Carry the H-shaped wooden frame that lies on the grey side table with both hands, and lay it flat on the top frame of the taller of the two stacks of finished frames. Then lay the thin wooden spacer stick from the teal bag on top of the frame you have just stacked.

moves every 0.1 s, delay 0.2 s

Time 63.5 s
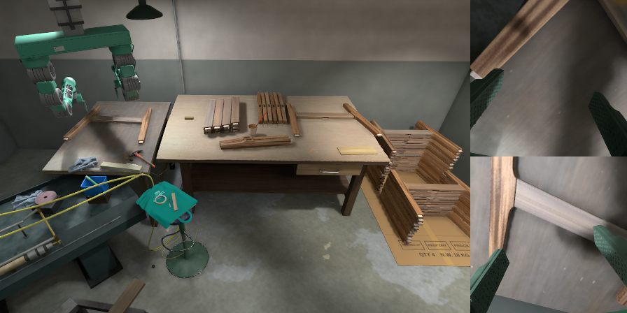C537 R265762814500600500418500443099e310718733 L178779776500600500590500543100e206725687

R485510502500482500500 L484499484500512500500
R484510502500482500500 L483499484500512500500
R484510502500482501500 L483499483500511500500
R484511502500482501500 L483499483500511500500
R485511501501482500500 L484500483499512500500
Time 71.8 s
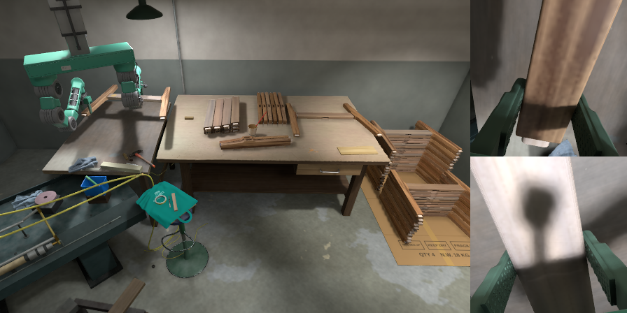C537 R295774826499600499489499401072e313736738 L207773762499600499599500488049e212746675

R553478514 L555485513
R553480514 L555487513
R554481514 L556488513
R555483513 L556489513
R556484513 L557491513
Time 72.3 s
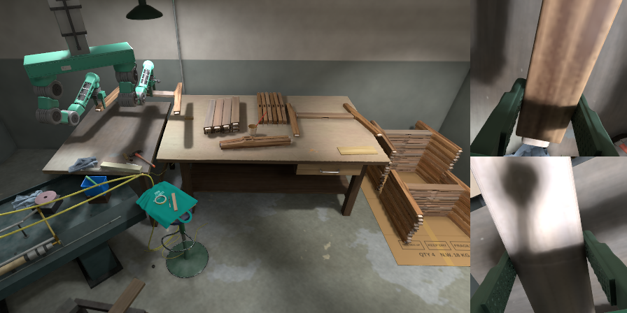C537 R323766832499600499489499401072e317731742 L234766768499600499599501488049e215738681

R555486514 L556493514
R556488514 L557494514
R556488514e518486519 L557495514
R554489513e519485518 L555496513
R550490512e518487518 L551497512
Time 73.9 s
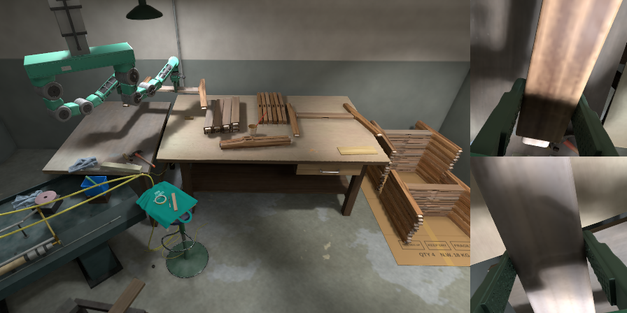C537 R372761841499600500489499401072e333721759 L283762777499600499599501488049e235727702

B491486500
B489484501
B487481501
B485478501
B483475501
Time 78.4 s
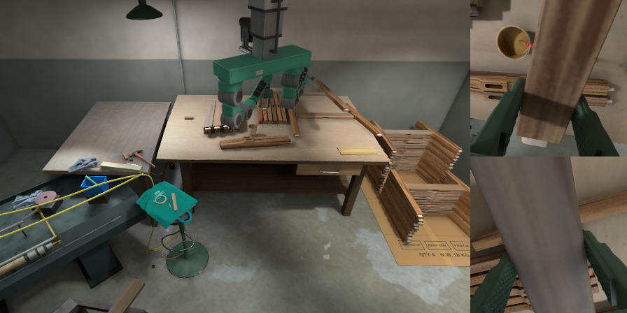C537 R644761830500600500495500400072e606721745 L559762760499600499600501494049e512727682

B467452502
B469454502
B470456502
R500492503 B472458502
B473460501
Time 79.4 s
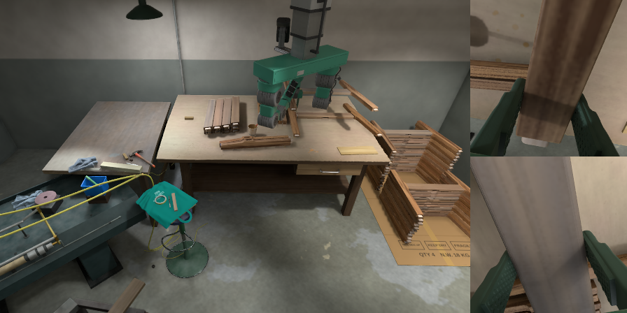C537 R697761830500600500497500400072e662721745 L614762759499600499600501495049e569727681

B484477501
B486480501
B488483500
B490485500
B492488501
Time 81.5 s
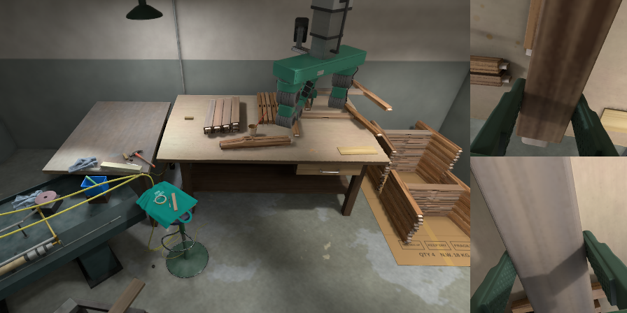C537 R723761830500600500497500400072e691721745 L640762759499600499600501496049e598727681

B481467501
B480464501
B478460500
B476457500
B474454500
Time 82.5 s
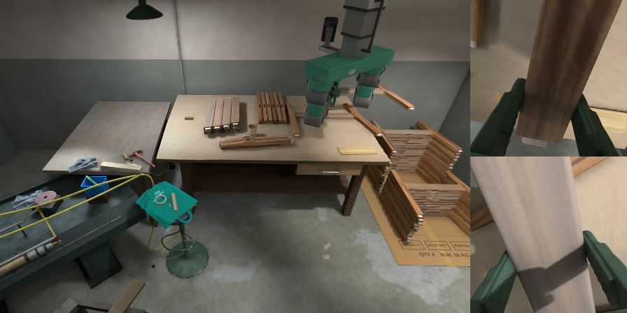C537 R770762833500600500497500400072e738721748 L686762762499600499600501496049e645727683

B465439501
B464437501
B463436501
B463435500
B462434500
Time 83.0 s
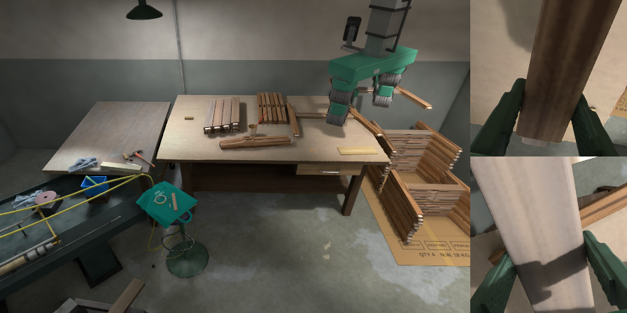C537 R802762836500600500497500400072e774721751 L719762764499600499600501496049e681727686

B462433501
B462433501
B462433501
B462433500
B462433500
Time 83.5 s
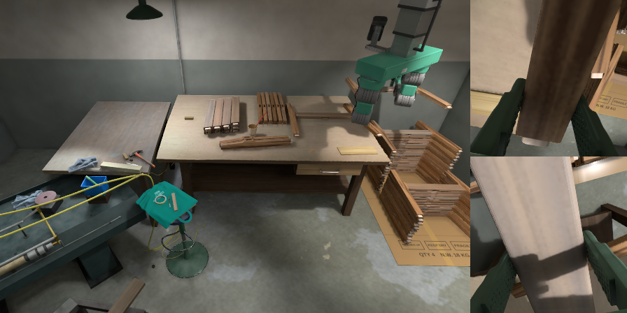C537 R846762839500600500498500400072e814721754 L763762767499600499600501497049e721727688

B462433500
B463434501
B463435501
B464438501
B465439500
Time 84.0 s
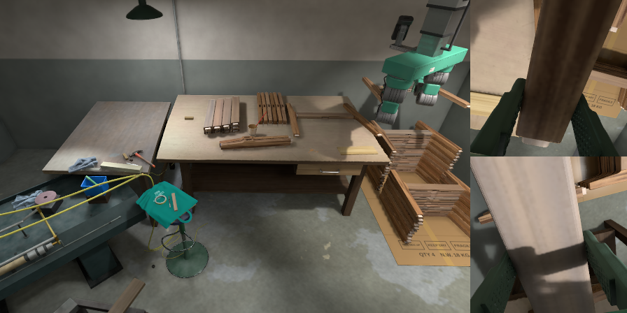C537 R882761842500600500498500400072e854721757 L799762770499600499600501497049e762727691

B466441500
B468443500
B468444501
B470447501
B471450501
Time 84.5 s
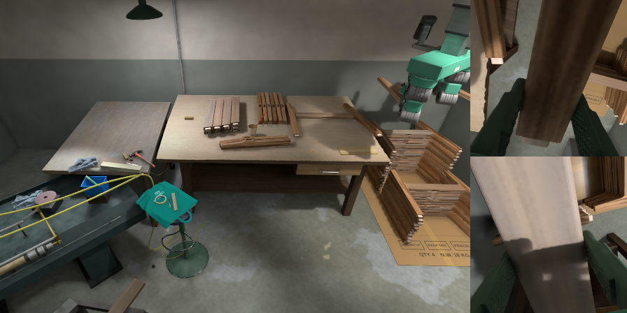C537 R923762845500600500498500400072e891721759 L840762773499600499600501497049e799727694

B473453500
B475456500
B477459500
B479463500
B480467500
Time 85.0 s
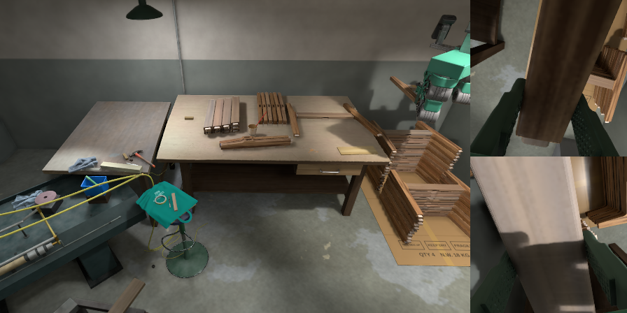C537 R952761847500600500498500400072e921721762 L870762775499600499600501497049e828727696

B481472500
B483476501
B486480500
B488483500
B490486500
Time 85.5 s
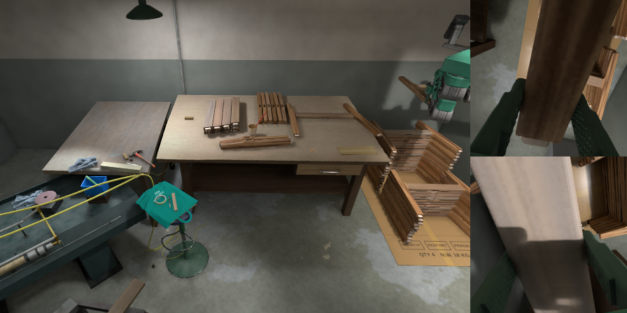C537 R972761848500600500498500400072e940721762 L890762776499600499600501497049e848727697

B493490500
B496494500
hold
hold
hold
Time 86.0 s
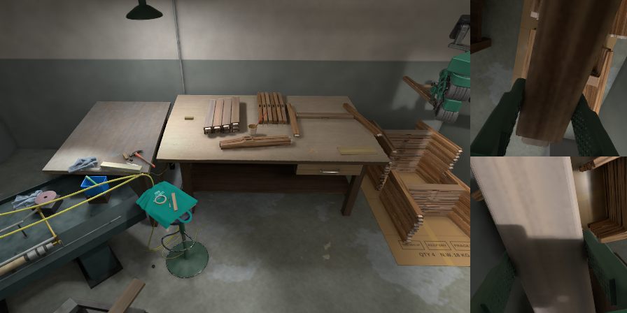C537 R980761848500600500498500400072e948721762 L898762776499600499600501497049e856727696

R499493502 L500500503
R500496502e500501500 L501502503e500504500
R499500502e500505501 L501505502e500508500
R499503502e500508501 L500509502e500511500
R499505502e500511501 L500512503e500515500
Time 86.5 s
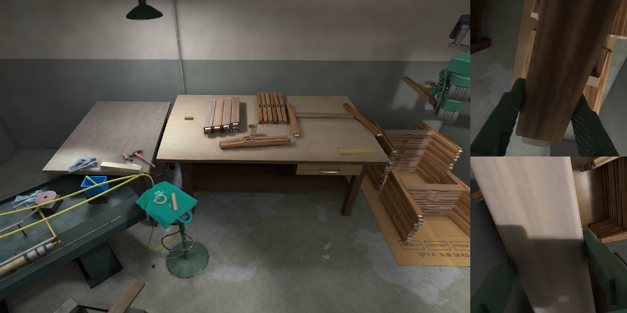C537 R980762848500600500498500400072e948722762 L897762776499600499600501497049e856728696

R499509502e500514501 L500515503e500518500
R499513502e500517501 L501519502e500520500
R499515502e500519500 L501521502e500522500
R499518502e500521500 L501524503e499524500
R499518502e500521500 L500524503e500525500
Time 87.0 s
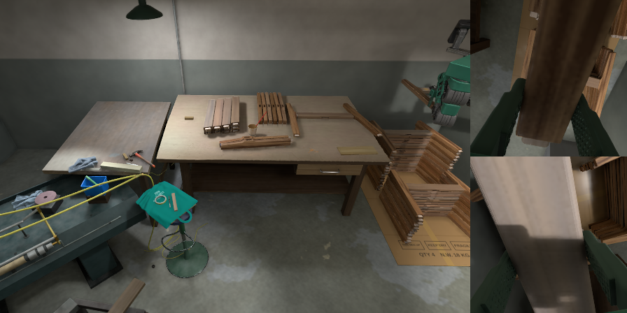C537 R980770848500600500498500400072e948730762 L897770776499600499600501497049e856735696

R499518502e500522500 L500524503e500525500
R499516502e500521501 L501522503e500524500
R499515503e500520501 L501521503e500524501
R499514502e500520501 L501521503e500523501
R499514502e500520501 L501521503e500523500
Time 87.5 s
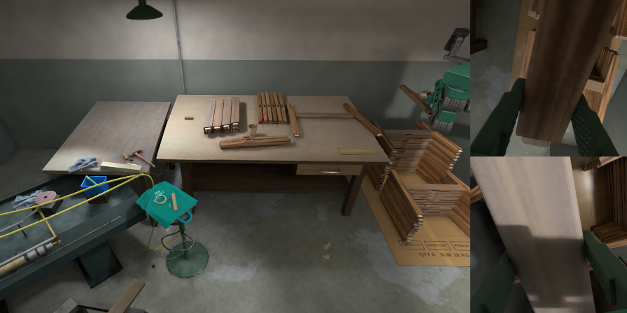C537 R980784848500600500498500400072e948743762 L897784776499600499600501497049e856748696

R499515502e500520501 L501521502e500523500
R499515502e500519501 L500520502e500523501
R499515503e500520501 L501521503e500524500
R500516502e500521501 L501522503e500524500
R499515502e500520501 L500521503e500523500
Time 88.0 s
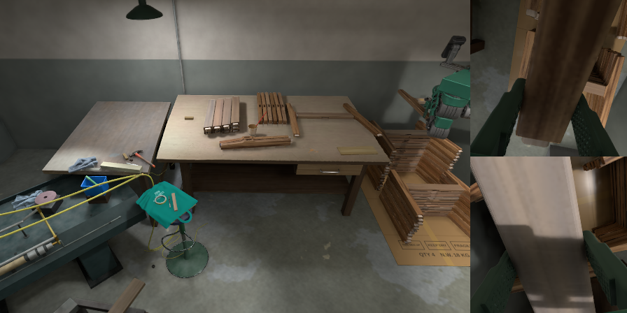C537 R980796848500600500498500400072e948755762 L897796776499600499600501497049e856760696

R499513502e500518501 L500519503e500522501
R499514503e500519501 L500520503e500523500
R500515503e500520500 L501522503e500524500
R500515502e500520500 L501522502e500524500
R499513502e500519501 L501520502e500522500
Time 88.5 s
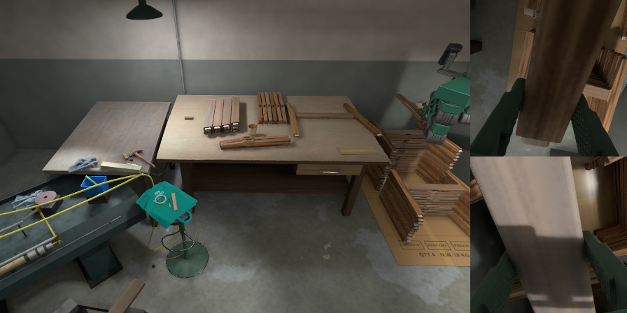C537 R980806848500600500498500400072e948766762 L897806776499600499600501497049e856772696

R499514502e500519501 L501520503e500522500
R499514503e500519501 L500521503e500523500
R499516502e500520500 L500521503e500523500
R499513502e500519501 L501520503e500522500
R500514502e500519501 L501520503e500522500
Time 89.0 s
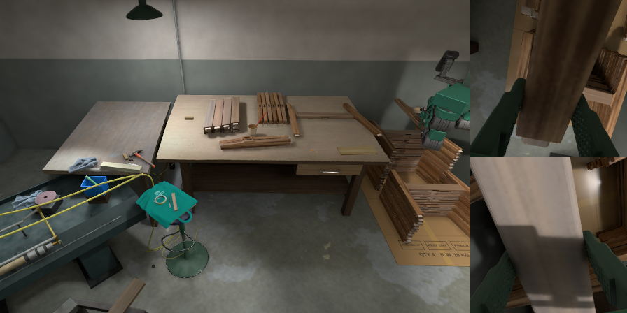C537 R980819848500600500498500400072e948778762 L897819776499600499600501497049e856784696

R500513503e500518501 L501519503e500522500
R499514502e500518500 L500520503e500522500
R499512502e500517501 L501519503e500521500
R499513502e500518501 L501519502e500521500
R499513503e500518501 L501519502e500521500
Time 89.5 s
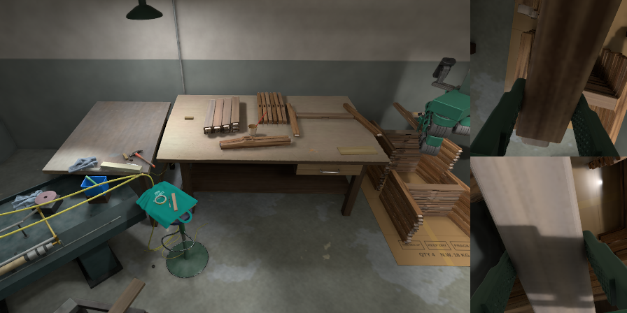C537 R980830848500600500498500400072e948790762 L897831776499600500600501497049e856795696

R499513503e500518501 L501520503e500521500
R499512502e500517501 L500519503e500521501
R499513502e500518500 L500519503e500521500
R499513502e500517501 L500518503e500520501
R500512503e500517501 L501518503e500520500
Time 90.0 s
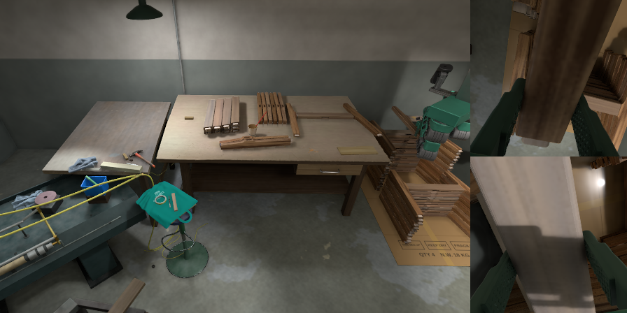C537 R980841848500600500498500400072e948801762 L897842776499600500600501497049e856806696

R500512503e500517501 L501518503e500520500
R500512503e500517500 L501519503e500521500
R499512502e500517500 L501518502e500521500
R499511502e500516500 L500517502e500520500
R499509502e500515501 L501516503e500518501
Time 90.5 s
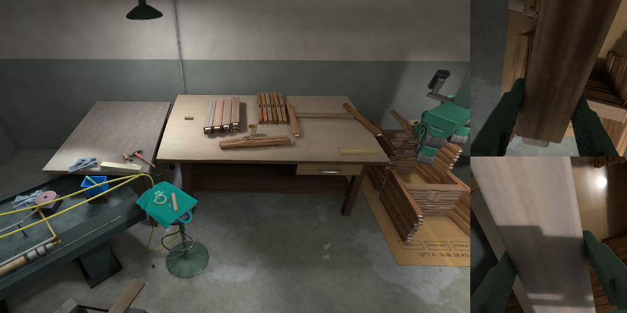C537 R980852848500600500498500400072e948811762 L897852776499600500600501497049e856816696

R500506503e500513501 L501513503e500516501
R500503503e500510501 L501509503e500514501
R499499503e501506501 L501506503e500509501
Re500501501 Le500505501
R499493503 L500500503
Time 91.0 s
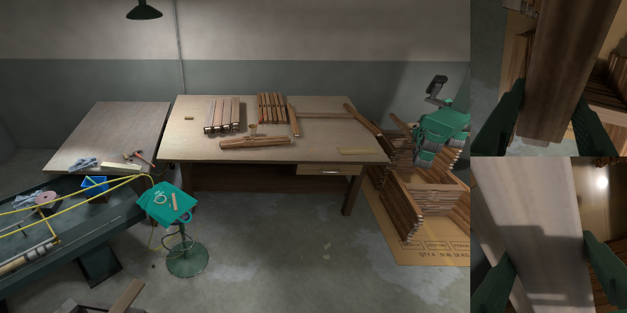C537 R980860848500600500498500400072e948820762 L897860776499600499600501497049e856825696

hold
hold
hold
R496496507 L497502507
R492500513 L493506514
R486506523 L487512523
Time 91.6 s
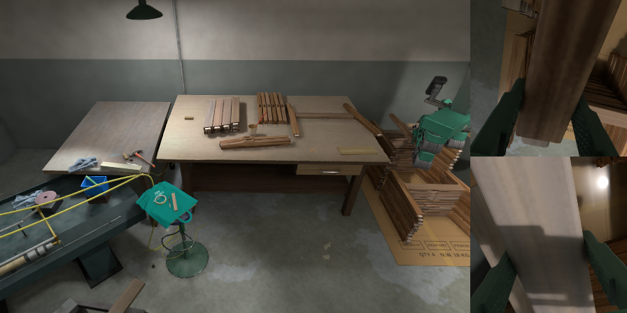C537 R980861848500600500498500400072e948821762 L897861776499600500600501497049e856826696

R481510531 L483517531
R478514536 L479521537
R476514538 L478521538
R476515538 L477521538
R476515537 L477522538
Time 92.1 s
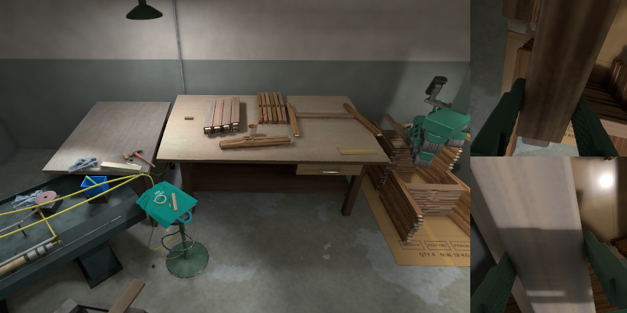C537 R973868858500600500498500400072e947822770 L891868786499600499600501497049e855828703

R477514537 L478522538
R477514537 L479522537
R479515533 L481523533
R482516528 L484523528
R488516518 L490523518
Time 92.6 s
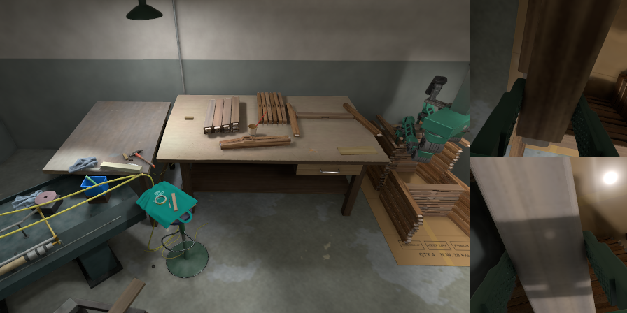C537 R962880876501600500498500400072e945820784 L879881804500600499600500497049e853825715

R494515510 L496522510
R498512504 L500518504
R499508503 L501514503e500504501
R499501504e500498502 L501508504e500504502
R498502504e500497501 L500506504
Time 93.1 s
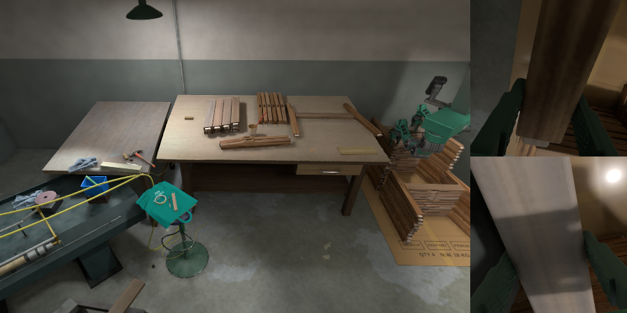C537 R957892883500600500498500400072e944817791 L874893811499600500600501497049e852823720

R498502503
hold
hold
R498506503500500501526 L500508504500500500527
hold
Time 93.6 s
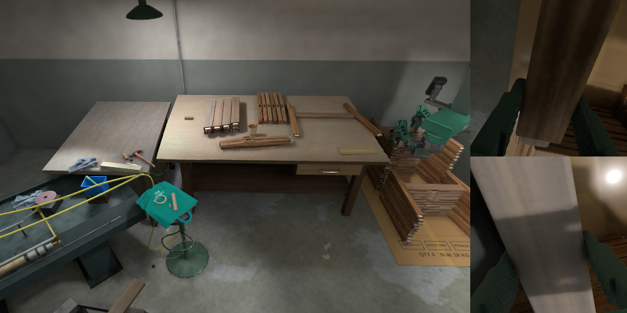C537 R957893883501600500498500400072e944817791 L874893811500600500600500497049e852824721

hold
hold
hold
L499499500
hold
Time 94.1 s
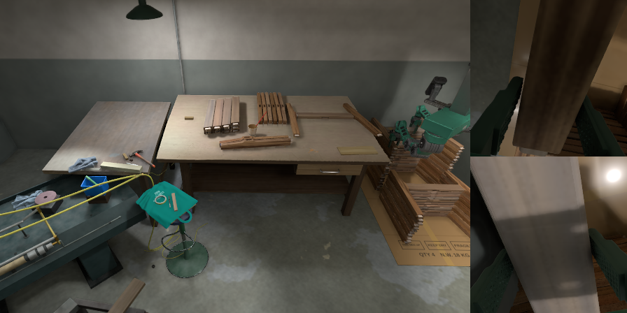C537 R956894885500600500498500400089e944817792 L875895813500600500600500497062e852824721

hold
R500497500 L499497501
R500490502 L500491502
R500482500 L500482500
R500473496 L499474496
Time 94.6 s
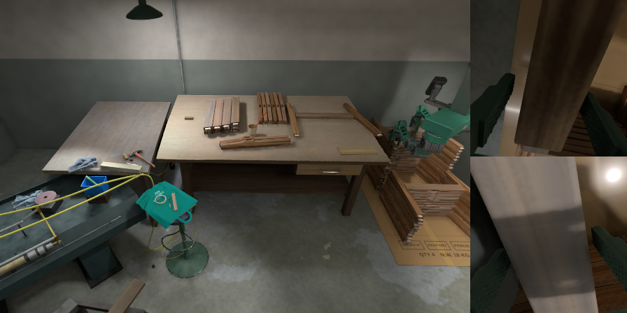C537 R956893884500600500498500400098e944817791 L874895812500600500600500497076e852824721

R499469488500500500506 L497468489500500500528
R497467478 L495466480
R496471466 L493469470
R494474457 L491473462
R494480452499500501500 L490478457
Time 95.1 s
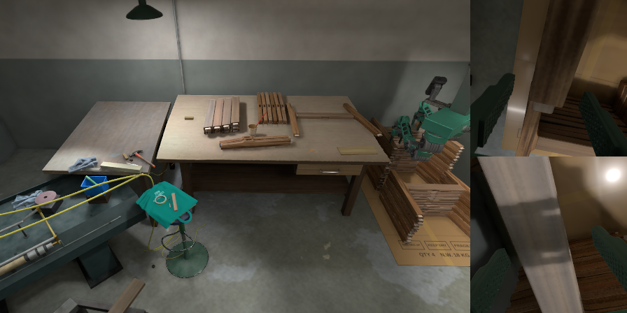C537 R956878878500600501498501400098e943819786 L873880807500600501600500497078e851825716

R493484452 L490482457
R495488460 L491487465
R496491472 L494492476
R498495485 L497496487
L499498496
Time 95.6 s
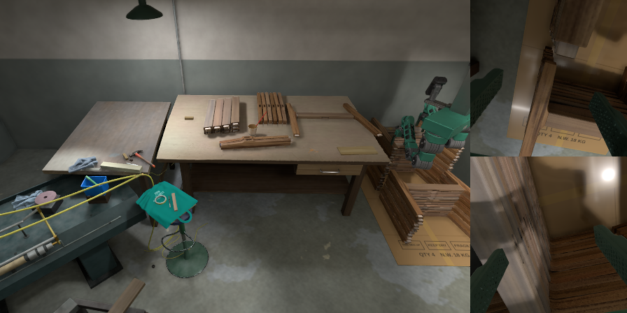C537 R953869856499600501498501400104e940826766 L868870787500600501600500497104e847831700

hold
hold
hold
hold
hold
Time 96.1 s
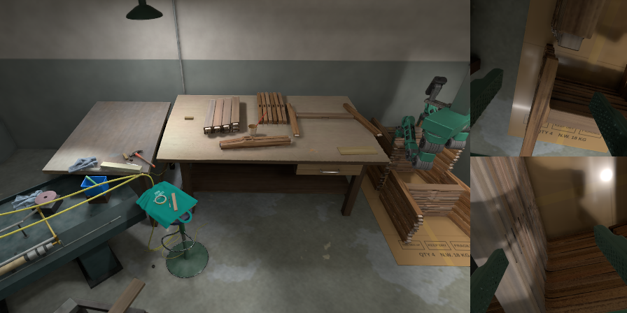C537 R952868854499600500498500400104e940827762 L868869786500600500600500497104e846832697

R500501499 L500501500
hold
hold
hold
hold
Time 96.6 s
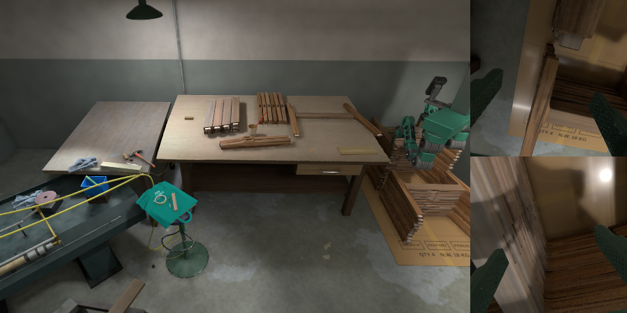C537 R952869853499600500498500400104e940827762 L868869785500600500600500497104e846832697

hold
R501497500e500495499 L500498500e500501500
R500494500e500491499 L500494500e500497500
R500489500e500488500 L500488500e500491500
R500485500e500486500 L500484500e500485500
R500480501e500482500 L500480500e500482500
R500476501e500479501 L501477500e500479500
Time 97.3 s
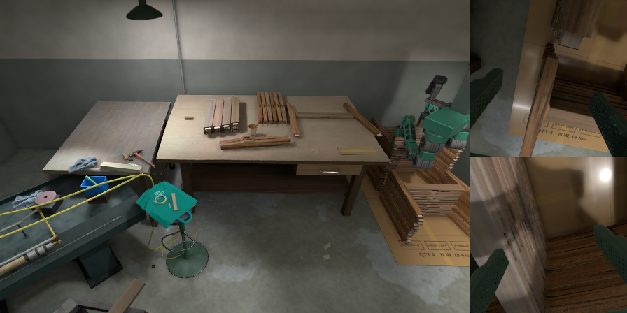C537 R952866853499600500498500400104e940824762 L868867785500600500600500497104e846830697

R500476500e500478500 L501476500e500478500
R500477500e500478500 L500477500e500478500
R500480500e500479500 L499479500e500479500
R500480500e500479500 L499480500e500479500
R500479500e500479499 L500479500e500479499
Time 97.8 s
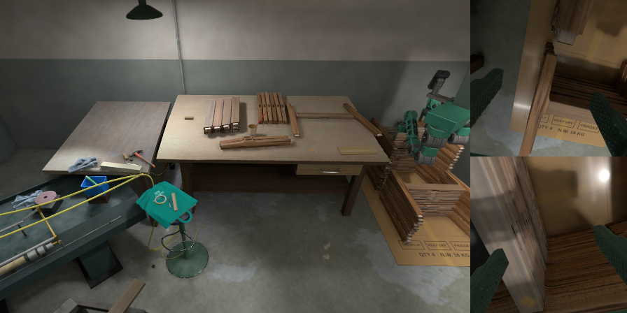C537 R952854854499600500498500400104e940813762 L868855785500600500600500497104e846819698

R500478500e500479500 L500479500e500479499
R500479500e500479499 L500480500e500479499
R500479500e500479500 L500479500e500478500
R500480500e500479499 L500479500e500479500
R500478500e500479500 L500478500e500479500
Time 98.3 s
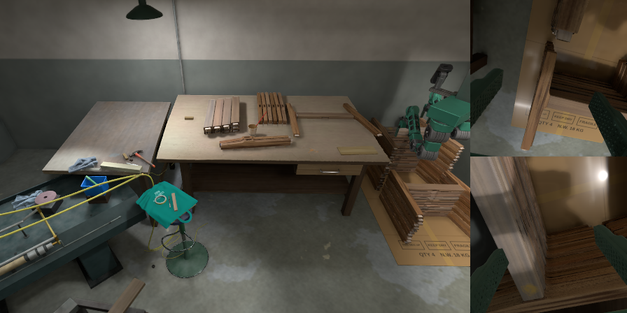C537 R952843854499600500498500400104e940802762 L868844785500600500600500497104e846808697

R500479500e500479500 L500479500e500479500
R500479500e500479500 L500479500e500479499
R500481500e500480499 L500481500e500480499
R500479500e500479500 L500479500e500479500
R500479500e500479500 L500479500e500479500
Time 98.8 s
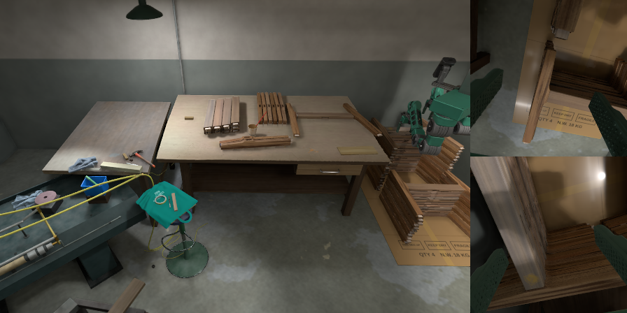C537 R952832854499600500498500400104e940791762 L868833785500600500600500497104e846797697

R500480500e500480499 L500480500e500480500
R500480500e500480499 L500480500e500481500
R500480500e500480500 L500480500e500481500
R500480500e500481500 L500480500e500480500
R500480500e500481500 L500481500e500480499
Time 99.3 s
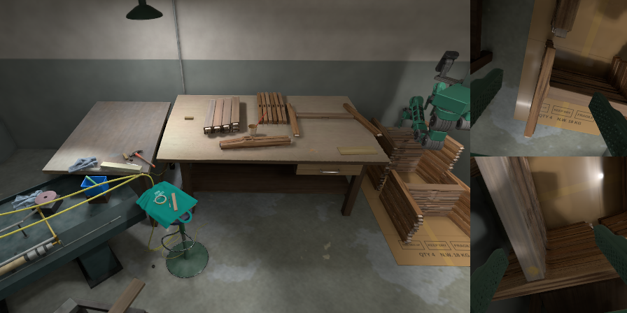C537 R952822853499600500498500400104e940780762 L868822785500600500600500497104e846786698

R500481500e500480500 L500481500e500480499
R500481500e500480500 L500481500e500481500
R500481500e500481500 L500481500e500481500
R500480500e500481500 L500480500e500481500
R500482500e500481500 L500482500e500481499
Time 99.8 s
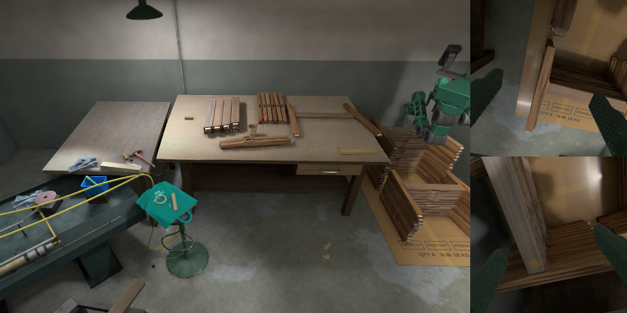C537 R952811853499600500498500400104e940770762 L868812785500600500600500497104e846776697

R500482500e500481499 L500482500e500482499
R500485500e500483499 L500485500e500484499
R500488500e500486499 L500489500e499486498
R500494500e500492499 L500494500e499491498
hold
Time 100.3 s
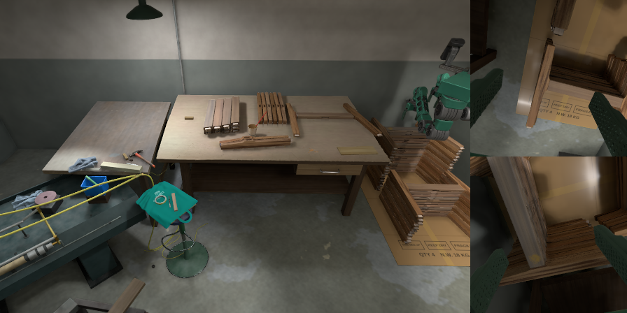C537 R952802854499600500498500400104e940760762 L868802785500600500600500497104e846766697

hold
hold
hold
hold
B500500501
B502503504
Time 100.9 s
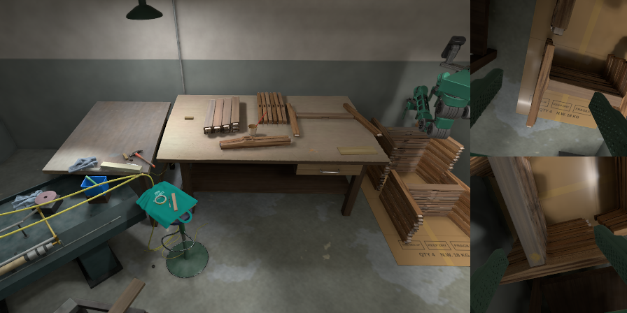C537 R952800854499600500498500400104e940758762 L868801785500600500600500497104e846764697

B504509509
B507515515
B510520520
B513525525
B516531530
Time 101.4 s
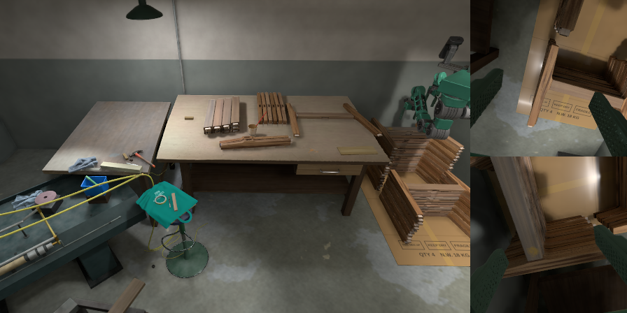C537 R943800855499600500501500400104e935758763 L860801784500600500600500500104e842764696

B518536536
B519540540
B521545545
B523549549
B525553554
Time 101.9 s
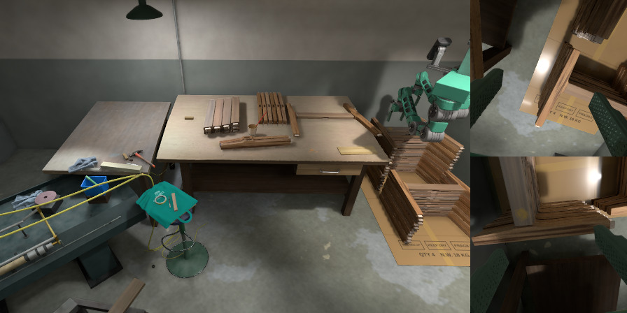C537 R902800858499600500514500401104e908758765 L829801777500600500599500513104e824764688

B526557556
R500500499 B528560559
B529562561
B529564565
B530567567
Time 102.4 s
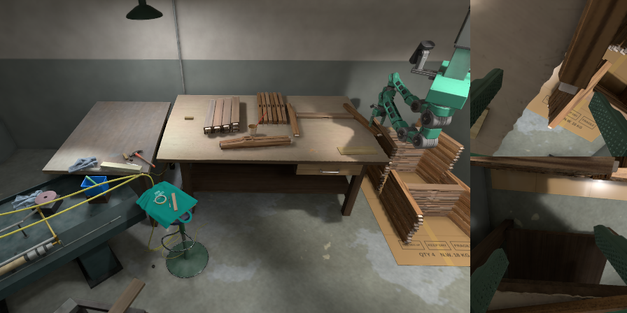C537 R836800851499600500534500406104e862758762 L781801757500600500595500533104e795764669

B530567567
B531569568
B531569568
B531569568
B531569569
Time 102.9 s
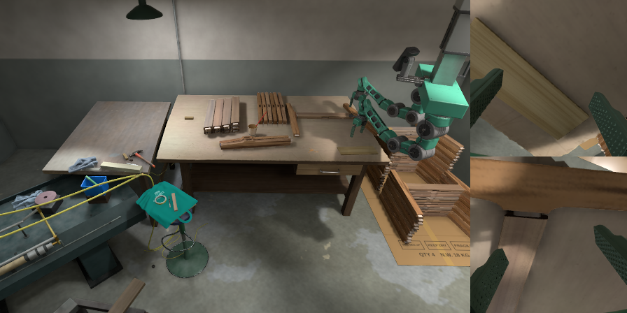C537 R760800825499600499556500417104e808758745 L730801720500600500584500555104e766764639

B531568568
B530566565
L502500501 B529564563
B529562562
B528560560
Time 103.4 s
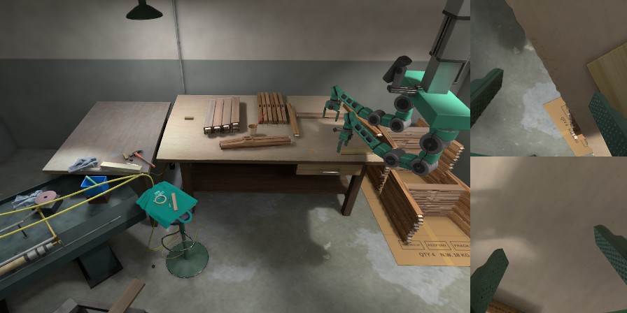C537 R693800781500600499574500433104e759758715 L690801672500600500568500574104e744764602

B526556556
B524552552
B523549549
B522545545
B520540540
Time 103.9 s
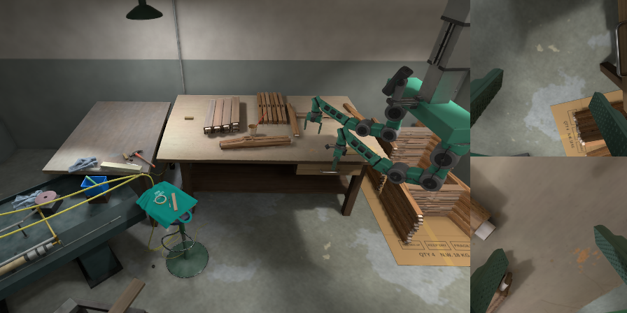C537 R647800732500600499587500450104e723758680 L666801625500600500551500586104e733764566

B517535535
B515531531
B512526526
B510520521
B508515515
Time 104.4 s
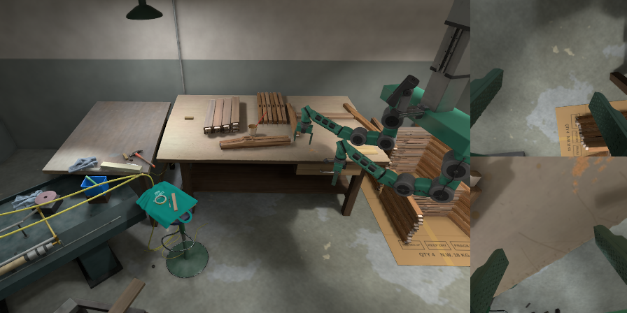C537 R622800695500600499593500462104e704758653 L656801591500600500539500592104e730764542

B505509510
B502504504
B503499502
B507496502
B513493505
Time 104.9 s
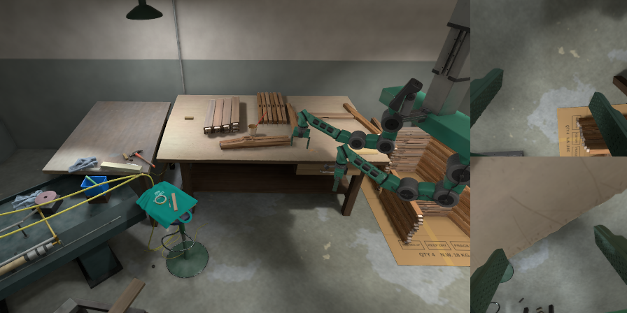C537 R616800683500600499594500466104e699758643 L653801581500600500535500594104e730764533

B520491507
B526488509
B531486511
B535483513
B540481515
